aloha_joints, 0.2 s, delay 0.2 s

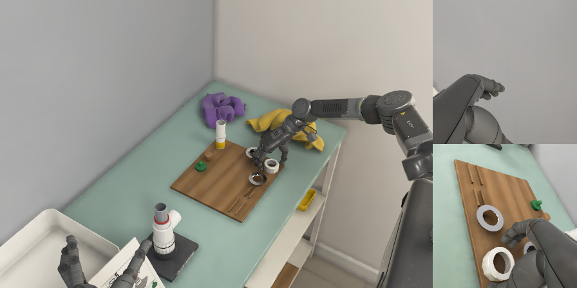R joints 66 68 -93 59 137 -47 -76, 469 -510 33, -1 0 -100, 75 66 0, 64, tips 15 7 124, 24 86 125, 6 87 125, -10 40 66, -21 39 60. L joints 30 38 16 120 69 -54 88, 484 278 521, 42 -89 17, -90 -43 -1, 96, tips 15 12 123, 21 -106 124, 4 -106 125, -13 -107 122, -28 -104 102. Torso joints 361. Base. Camera 139 614 1142, 32 -68 -66, -90 -44 2
[0.530, 0.664, 0.274, 2.088, 1.200, -0.947, 1.535, 1.00, 0.015, 0.012, 0.123, 0.021, -0.106, 0.124, 0.004, -0.106, 0.125, -0.013, -0.107, 0.122, -0.028, -0.104, 0.102, 1.144, 1.194, -1.616, 1.027, 2.386, -0.814, -1.330, 0.67, 0.015, 0.007, 0.124, 0.024, 0.086, 0.125, 0.006, 0.087, 0.125, -0.010, 0.040, 0.066, -0.021, 0.039, 0.060, 0.361, 0.000, 0.000, 0.000]

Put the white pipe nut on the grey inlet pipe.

[0.529, 0.664, 0.274, 2.088, 1.201, -0.946, 1.535, 1.00, 0.015, 0.012, 0.123, 0.021, -0.106, 0.124, 0.004, -0.106, 0.125, -0.013, -0.107, 0.122, -0.028, -0.104, 0.102, 1.137, 1.192, -1.614, 1.024, 2.389, -0.811, -1.335, 0.67, 0.015, 0.006, 0.124, 0.024, 0.086, 0.125, 0.006, 0.087, 0.125, -0.011, 0.040, 0.066, -0.021, 0.039, 0.060, 0.361, 0.000, 0.000, 0.000]
